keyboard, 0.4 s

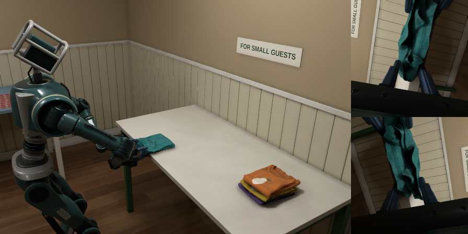R -177 864 1569, 71 7 70, 7 -100 3, 40. L -239 864 1668, 96 7 28, -7 100 -3, 40. Base. Camera 874, 0 38 92, 100 0 0

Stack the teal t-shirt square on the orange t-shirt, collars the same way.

R> r1 x13 L> x13
